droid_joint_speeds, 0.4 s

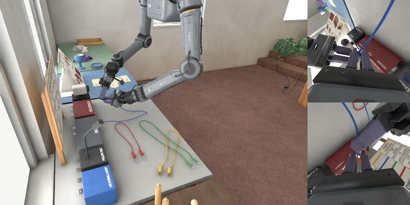R joints -5 15 -31 88 -22 -22 64, 421 -4 131, 50 60 -63, -6 74 67, 18. L joints -4 22 -40 79 -15 9 52, 393 13 115, 55 -75 -37, 41 63 -66, 15. Torso joints 651. Base. Camera 533 1103 699, -33 -81 -49, -93 37 2

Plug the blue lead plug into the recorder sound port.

[-0.14, 0.22, 0.04, 0.36, -0.02, -0.16, 0.10, 0.81, 0.00, 0.01, -0.02, 0.04, 0.04, -0.09, 0.02, 1.00, 0.003, 0.000, 0.000, 0.000]
